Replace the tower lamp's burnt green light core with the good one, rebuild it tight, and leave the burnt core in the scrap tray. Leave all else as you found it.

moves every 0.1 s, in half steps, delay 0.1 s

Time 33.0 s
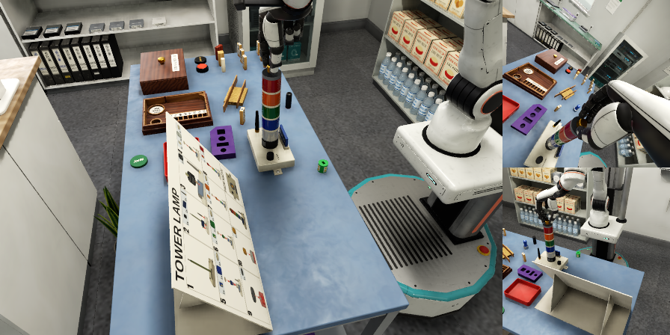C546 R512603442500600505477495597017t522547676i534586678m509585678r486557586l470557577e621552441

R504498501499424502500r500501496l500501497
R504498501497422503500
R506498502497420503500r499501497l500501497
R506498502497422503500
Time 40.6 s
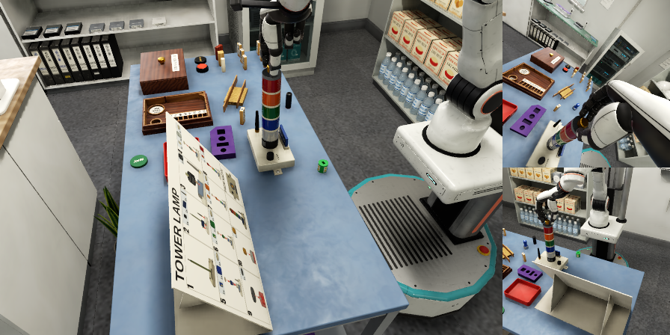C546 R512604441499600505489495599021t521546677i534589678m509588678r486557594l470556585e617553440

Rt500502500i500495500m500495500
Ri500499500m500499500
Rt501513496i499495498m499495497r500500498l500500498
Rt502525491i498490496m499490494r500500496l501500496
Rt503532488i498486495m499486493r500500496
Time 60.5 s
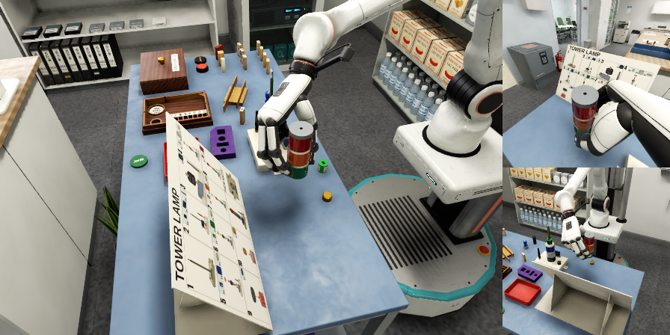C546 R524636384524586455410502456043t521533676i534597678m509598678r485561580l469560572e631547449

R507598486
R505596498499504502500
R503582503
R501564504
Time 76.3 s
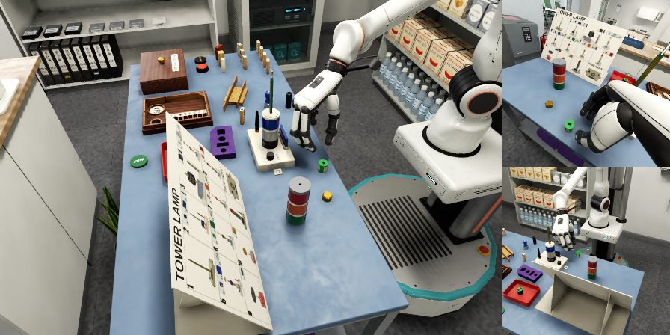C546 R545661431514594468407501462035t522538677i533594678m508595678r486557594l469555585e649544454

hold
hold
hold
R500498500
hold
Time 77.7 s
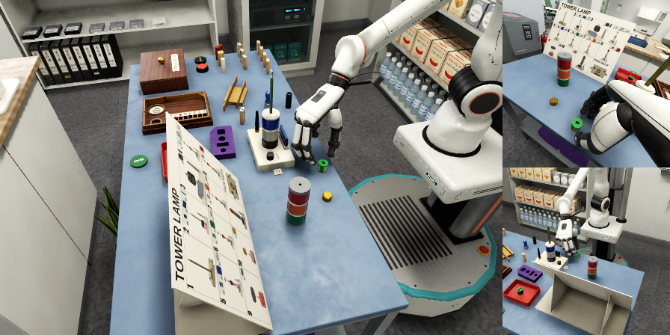C546 R547667424513594469407500462043t522534677i533599678m509599678r486557594l469555585e647544454

R508524484
R505514493
hold
hold
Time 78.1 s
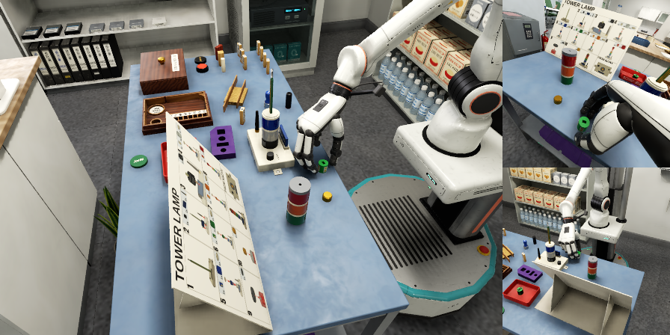C546 R548671422512594469407500462044t521534677i533599678m509599678r486557594l469555585e646544454

Rm501501500
Rt500504500i500497500m501498500
Rt500506500i500495500m500495500
hold
Rt500505500i500495500m500495500
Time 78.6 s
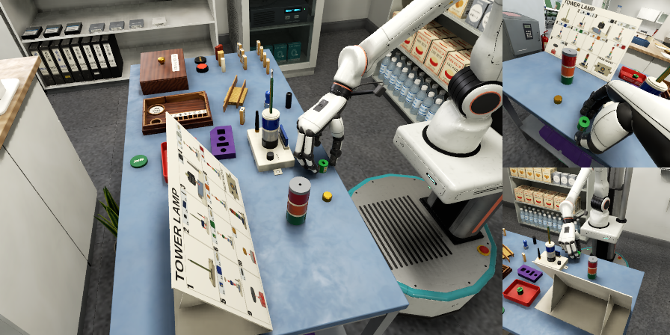C546 R548671422512594468407500463036t522538677i533596678m509596678r486557594l469555585e646544454

Rt500505500i500495500m500495500
Rt500505500i500495500m500495500
Rt500504500i500495500m500495500
Rt500505500i500495500m500495500
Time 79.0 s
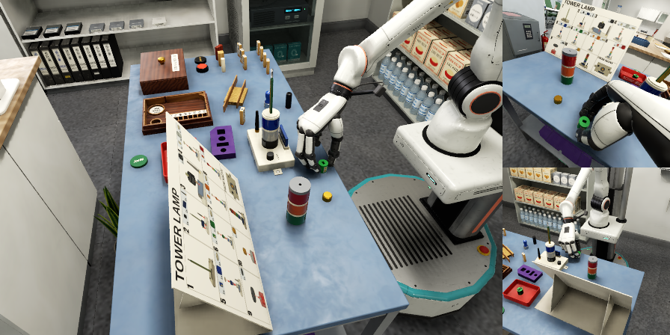C546 R548671422512594468407500462024t522544677i533590678m509590678r486557594l469555585e646544454

Rt499500500i500495500m500495500
Rt500504498i500499499m500499499l501500499
Rt500508498i500498499m500499499r500500497l501500497
Rt501513496i499498498m500498498r500500496l501501496
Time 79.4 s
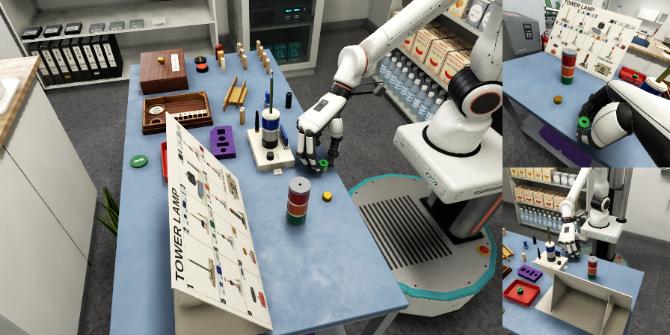C546 R548671422512594468407500462022t521543677i534587678m509587678r486557594l470555585e646544454

R500494500t501511497i499496498m500496498r500500496l501501496
R500466500i499495499m500495498r500500496l501501496
R500434500500502500500t501508498i499494499r500500496l501501497
R500412500r500501496l500501497
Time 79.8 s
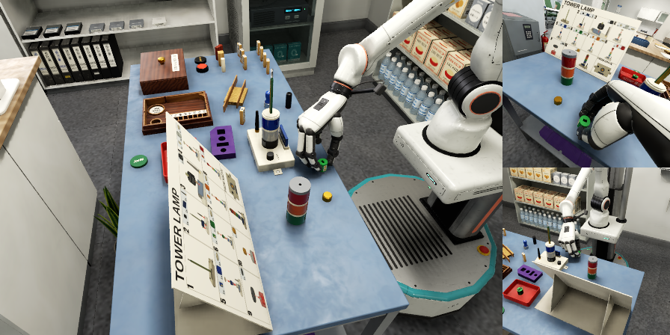C546 R548668422512594468407500463020t522547676i534588678m509588678r486557589l470556580e648544454

R499400502500502500500r500501496l500501497
R499392502
R499392502501502498500t501509498r499501496l500501497
R500392500501502498500
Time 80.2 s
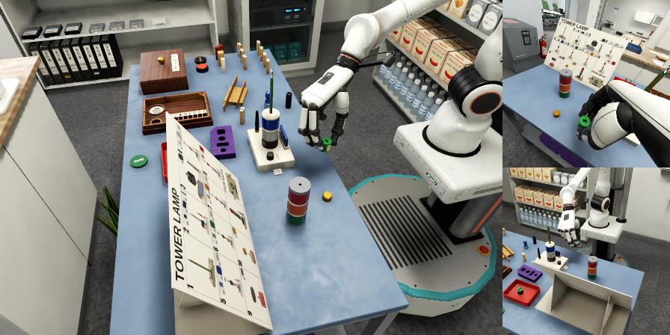C546 R548644422511594468406499465020t522546676i533588678m509588678r486558584l470558576e665544453

R500392500501502498500r499501497l500501497
R499394502501502498500r500502498l500501498
R497392503499502497500
R489396507499502497500
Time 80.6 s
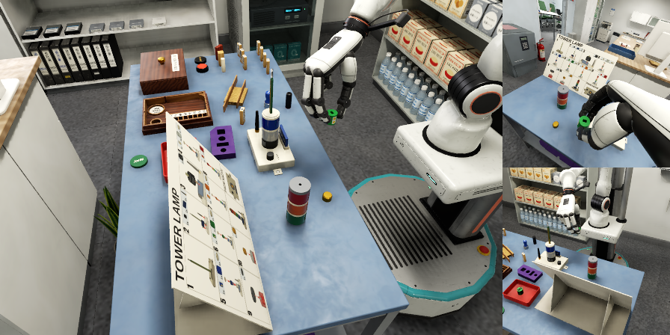C546 R548624422510594468406499467020t522546676i533587678m509588678r486559580l469559573e672545452

R477400515500504500500r500502499
R459414530500506500500
R443432545501508498500
R426454556499510497500
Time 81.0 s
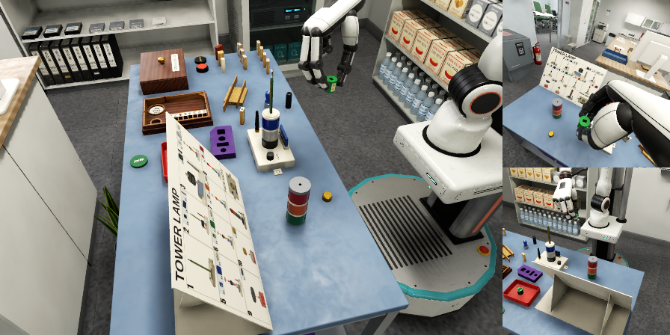C546 R542601427509594468404499471020t522546676i533587678m509588678r486561579l469560572e667544452

R421470559498510499500
R417478564500512500500
R417482564500512500500
R418486562499512502500
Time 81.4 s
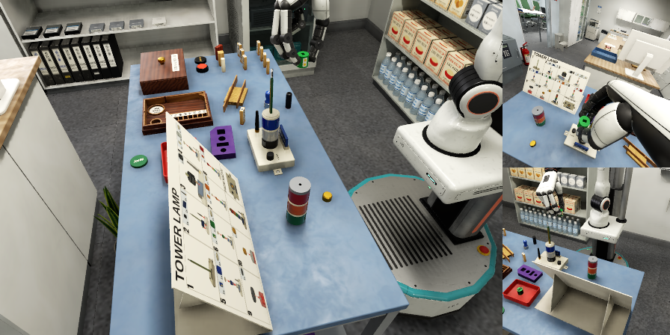C546 R525594440508594467402501479020t522546676i533587678m509588678r486561579l469560572e649544455

R424496557501512503500
R447518540501508503500
R471538521501506503500
R491530507
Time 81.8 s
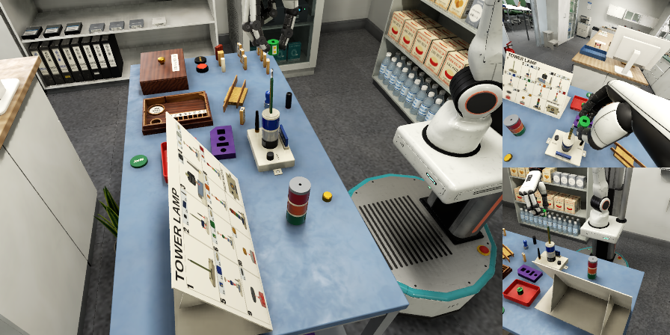C546 R511594450506594466401501485020t522546676i533587678m509588678r486561579l469560572e639545457

hold
hold
hold
hold
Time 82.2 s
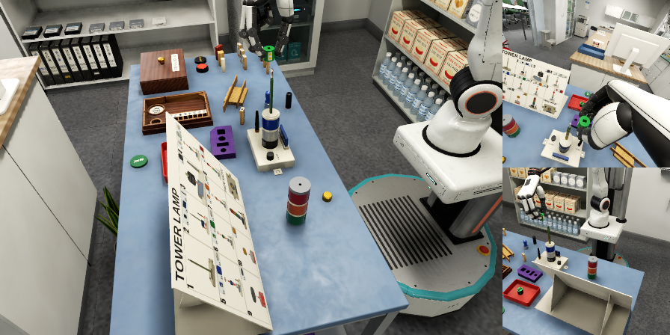C546 R510598451505594467401500486020t522546676i533587678m509588678r486561579l469560572e638545458

R502498501
hold
R504498501
hold
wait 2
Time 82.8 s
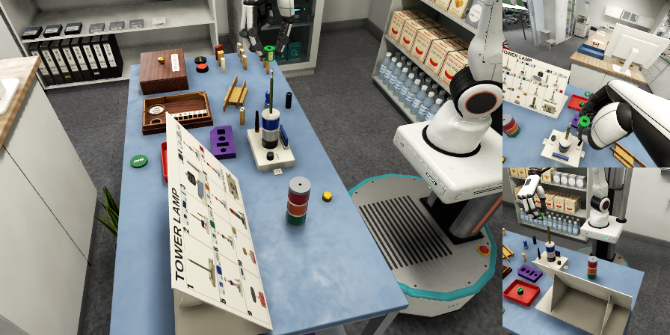C546 R510598451504594467401500486020t522546676i533587678m509588678r486561579l469560572e639545457

R504500484
R507500470500502500500
R507502464
R508502467501502503500
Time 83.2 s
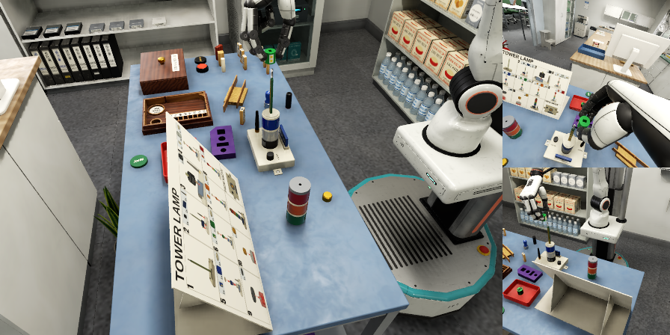C546 R510598447504594467401500487020t522546676i533587678m509588678r486561579l469560572e640545457

R506506479
R504508489
R501512496t502509498
R503510499
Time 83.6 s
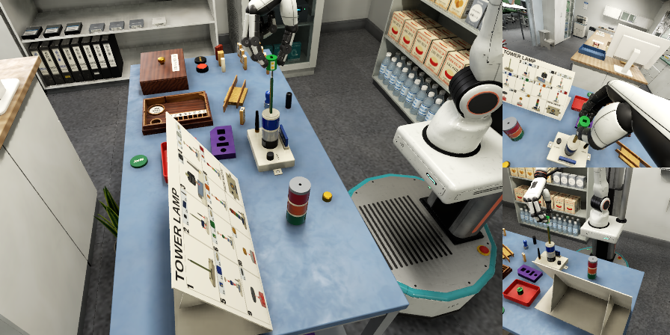C546 R511600443503594467401499488020t522546676i533587678m509588678r486561579l469560572e643545456

R502506501
R502506501
hold
hold
R500506500
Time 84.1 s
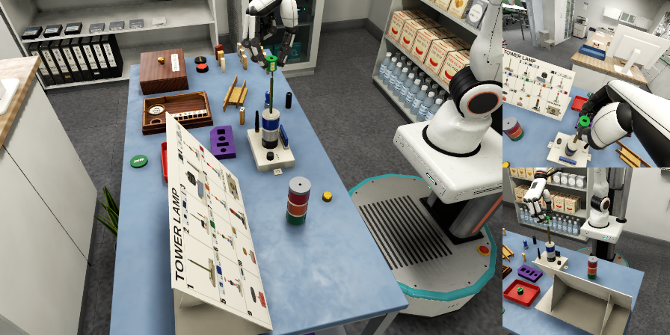C546 R511600443503594467401499488020t522546676i533588678m509588677r486561579l469560572e643545456

hold
R501506498
R503506499
hold
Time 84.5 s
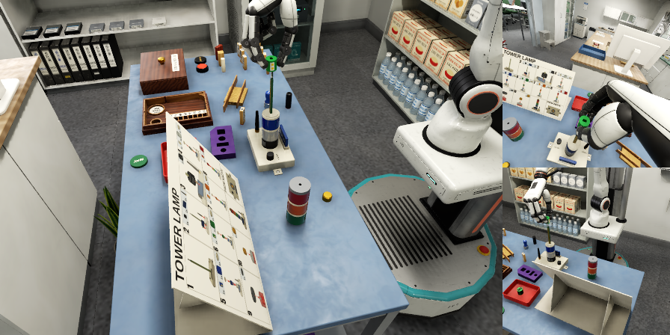C546 R511600443503594467401499488020t523546677i533588678m509587677r486561579l469560572e643545456

R504506499
hold
R504506501
R501506503
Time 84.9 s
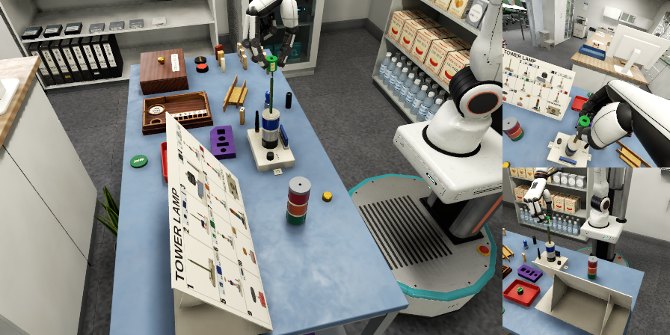C546 R511601443503594467401499488020t523546677i533588678m509587677r486561579l469560572e643545455

hold
hold
R499506502
hold
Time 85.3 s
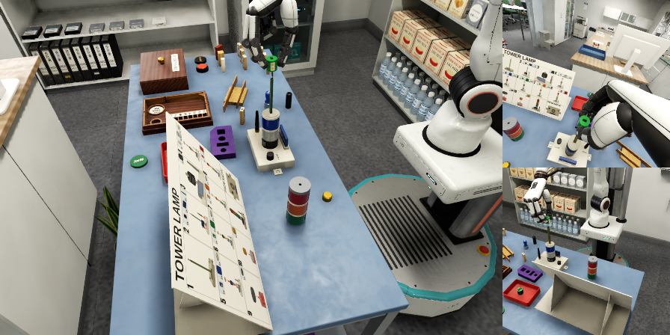C546 R511601443503594467401499488020t523546677i533588678m509587677r486561579l469560572e643545456

R502506501
hold
hold
R500506500t499509498m499496499
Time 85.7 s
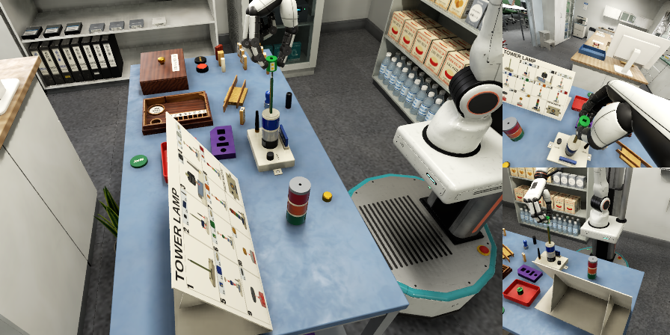C546 R511601443503594467401499488020t523546677i533588678m509587677r486561579l469560572e643545456

R498506499
R501506498
R503506497
hold
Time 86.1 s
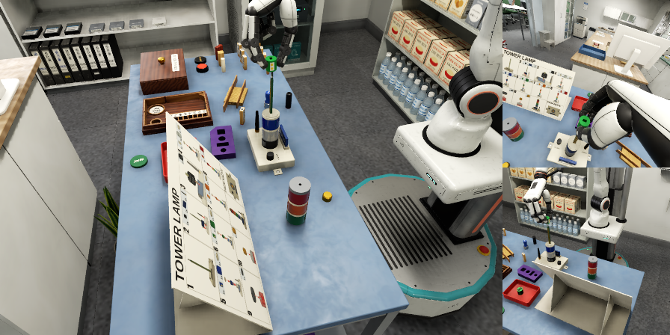C546 R511601443503594467401499488020t523546677i533588678m509587677r486561579l469560572e642545456

R506506500
R506506502
R505506504
R501500504
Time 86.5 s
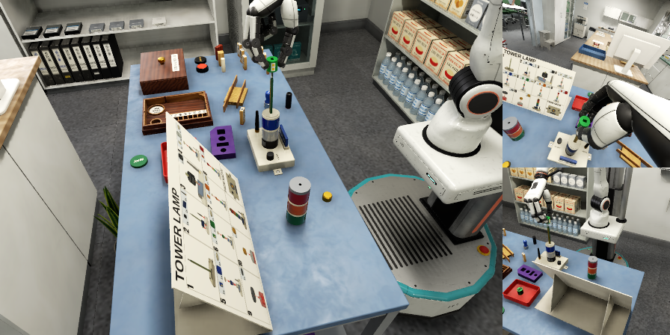C546 R512601443503594467401499488020t522546677i533587678m508587678r486561579l469560572e643545455

R499496504
R497498501
hold
hold
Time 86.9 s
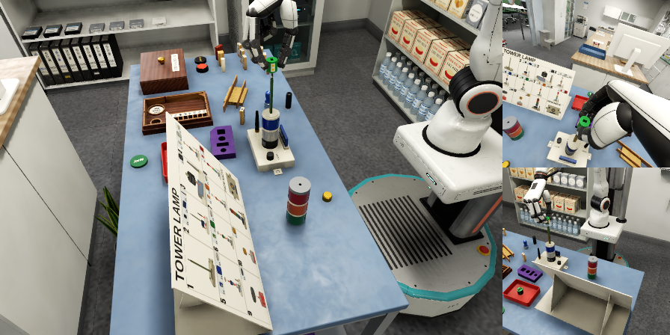C546 R511601443503594467401499488020t522546677i533587678m508587678r486561579l469560572e643545456

R501498498
hold
R501498498500500500500
hold
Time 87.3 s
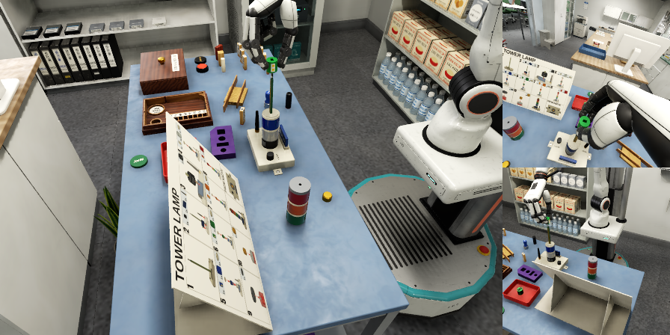C546 R511601443503594467401499488020t522546677i533587678m508587678r486561579l469560572e643545456

hold
R500520500
R502542501
R502556501
R500562500
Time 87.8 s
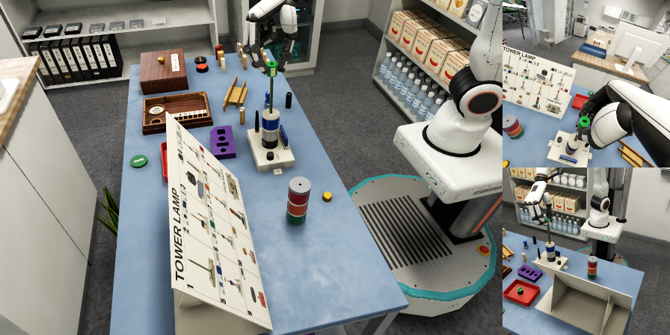C546 R511607443503594467401499488020t522545677i533587678m508587678r486561579l469560572e642545456

R500574500
R502586501
R502582501
R502568501
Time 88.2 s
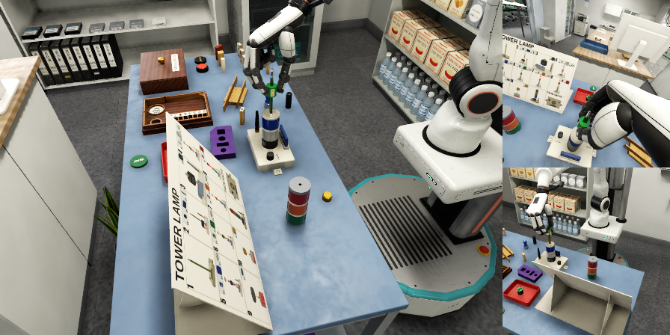C546 R511624443504594467401500488020t521545677i533587678m508587678r486561579l469560572e640545456

R502548501
R503530499
R502514501
hold
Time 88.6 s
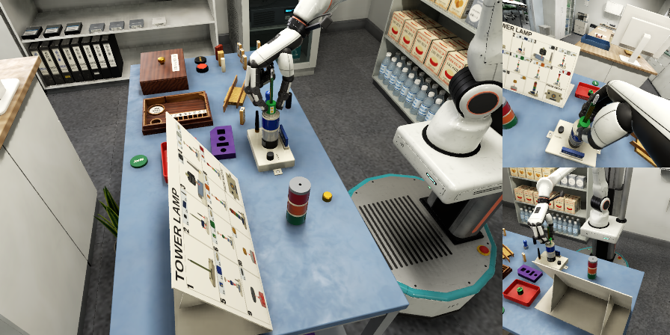C546 R511634443503594467401499488020t521545677i533587678m508587677r486561579l469560572e638545456

hold
Rt500508498i500497499m500498499
R500498500t500503500i500499500m500499500
Rt500499500i500501500m500501500
Rt500499500i500501500m500501500
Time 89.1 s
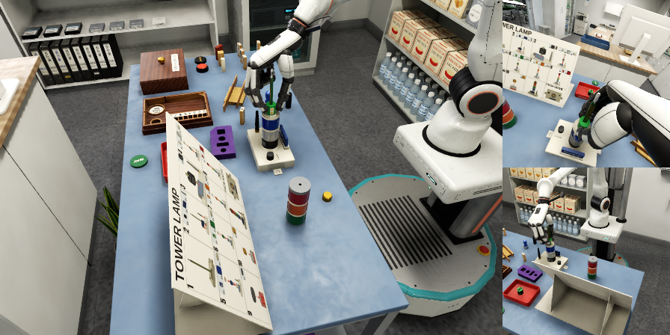C546 R511634443503594467401499488022t521544677i534587678m508587678r486561579l469560572e638545456

R503498499t500498500i500502500m500502500
R501496504t500498500i500503500m500503500
R497492531t500494500i500506500m500506500r500499502l500499502
R495482556t500490499i500511500m500511500r500500505
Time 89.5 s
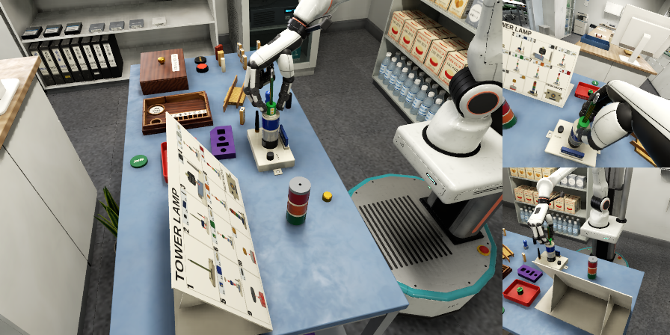C546 R511633445503594467401499488028t521541677i534591678m508591677r486561580l469559572e638546457

R496452552498498499500t500486499i500515500m500515500r500497508l501497507
R497420533t500484499i500517500m500517500r500498504l501498504
R499400515500498500500i500511500r500496506l501498507
R501394503498496499500t500494500r500498507l501499506
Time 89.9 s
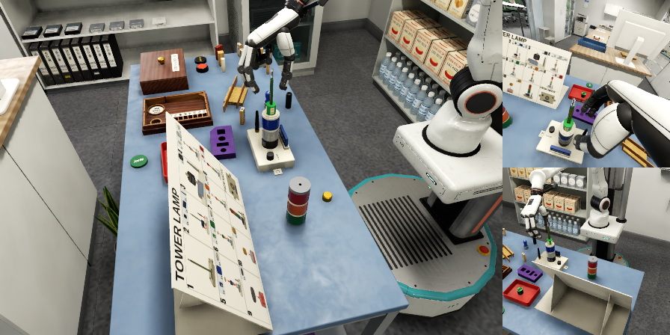C546 R510618453503594466401499487065t521524676i534610678m508610678r486558587l469556579e638545458

R503398486497490497500
R503410469497482497500
R505442446496472499500l500500501
R508480431494466498500
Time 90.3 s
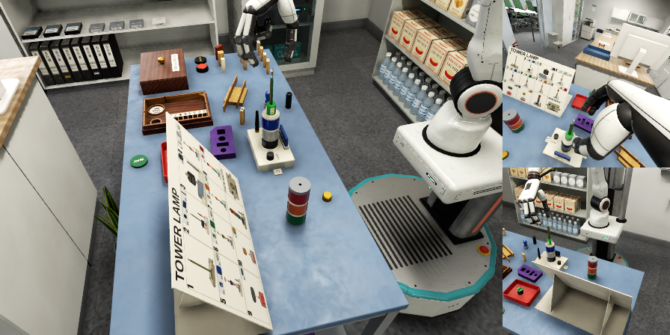C546 R510601449507594465403499477068t521522676i534611678m508611678r486557593l470556584e637546458

R510510421493464495500
R512526415493466495500
R514534409492472497500
R516536404492480497500
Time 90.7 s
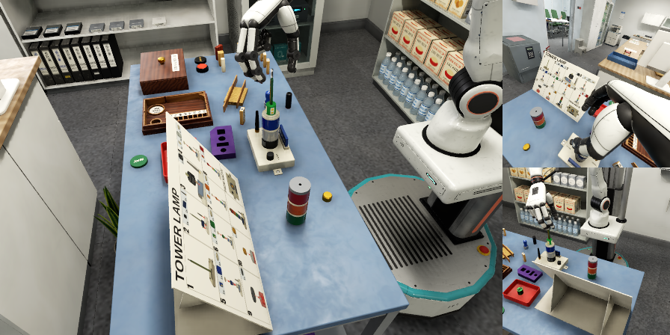C546 R513604429519592465413500451068t521522676i534611678m508611678r486557593l470555584e629548457

R517538402492492497500
R519538401492504497500
R520542403492516497500
R520548409492524499500
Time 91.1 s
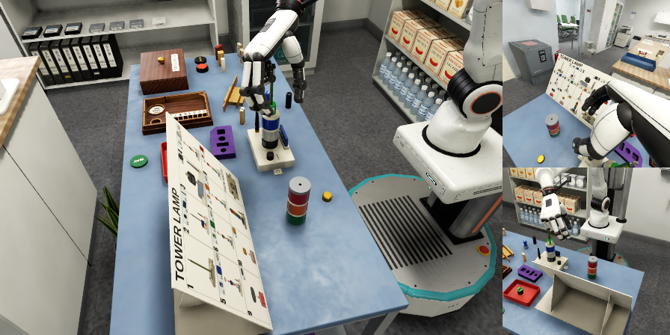C546 R517613407522590461412501452068t521522676i534611678m508612678r486557593l470556584e632547453

R519564424494522500500
R516580440494518500500
R509594463
R506604483496504499500
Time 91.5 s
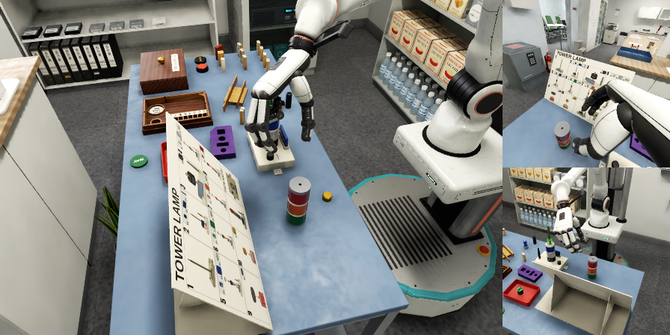C546 R519630393518588455407500463068t521522676i534611678m508612678r486557593l470556584e634546451

R504608495
R503610499497500501500
R504610501497498501500
R503604503
